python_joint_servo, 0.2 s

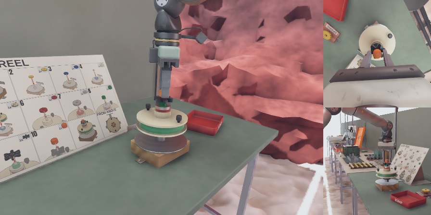R joints 17 35 28 82 -17 67 -39, 620 14 189, 0 0 -100, -79 61 0, 34. Torso joints 479. Camera 243 425 333, 64 -69 -32, -72 -69 6
arm.servo_j([0.295, 0.614, 0.486, 1.433, -0.298, 1.165, -0.681])
arm.gripper.move(0.034)
torso.move(0.479)

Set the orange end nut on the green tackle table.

arm.servo_j([0.223, 0.596, 0.374, 1.431, -0.228, 1.154, -0.258])
